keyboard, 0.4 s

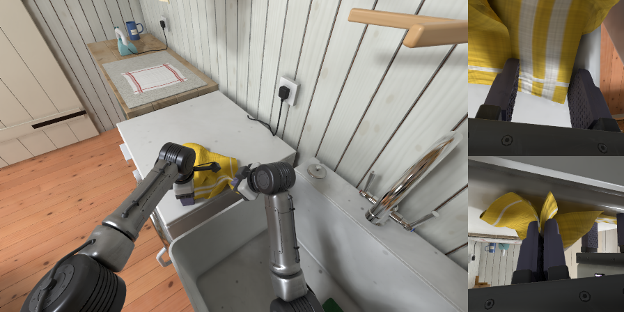R 13 526 397, -49 74 45, -50 17 -85, 3. L -149 572 391, -1 100 4, 18 4 -98, 51. Base. Head -25 45. Camera 1435, 0 71 70, 100 0 0

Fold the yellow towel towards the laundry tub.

R> x3 L> r1 x33
